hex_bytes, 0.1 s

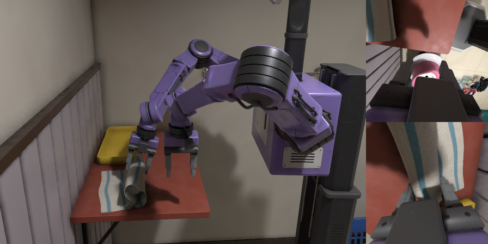R -157 520 1057, -26 97 -2, -96 -26 -5, 56. L -3 444 881, 0 100 8, 100 0 5, 60. Base. Camera 1356, 0 31 95, 100 -1 0

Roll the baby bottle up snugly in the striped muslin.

80077E8298008008007838008008008008008005BF800800800
